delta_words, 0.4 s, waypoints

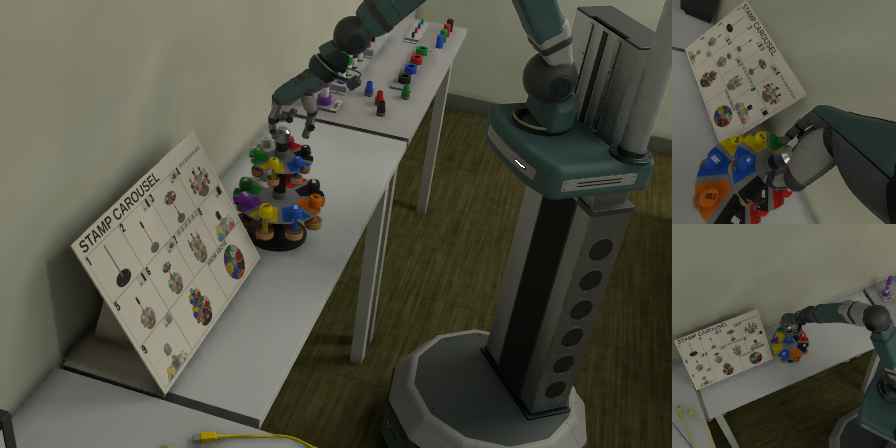R -24 805 1533, 0 100 0, -98 0 -19, 31, tips 15 15 124, 15 78 126, 7 43 74. Base. Camera 1071, 5 55 83, 100 -9 0

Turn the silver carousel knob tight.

R right 2 away 24 cw 2 close 1t500500500i500500500m500500500 B500500500
